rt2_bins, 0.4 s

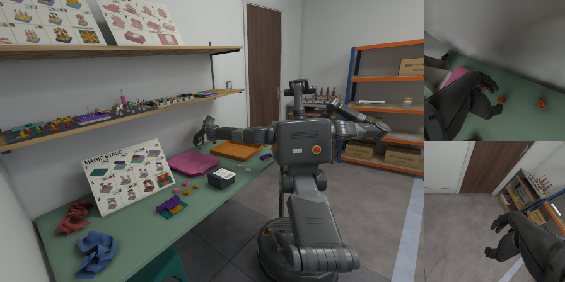R 450 -300 133, 0 0 -100, 100 0 0, 44, tips 15 17 125, 24 76 125, 6 76 125, -10 40 66, -21 39 60. L 493 668 44, 0 0 -100, 36 -93 0, 33, tips 15 -23 124, 23 -71 125, 7 -71 125, -10 -41 66, -22 -39 59. Base. Camera -1104 392 648, 94 10 -34, 7 -99 -9

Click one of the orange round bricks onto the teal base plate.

0 128 128 128 128 128 128 138 128 128 128 128 128 128 128 128 128 128 128 128 128 128 128 128 128 120 127 129 128 190 128 124 128 128 132 128 128 132 128 128 128 128 128 128 128 128 128 128
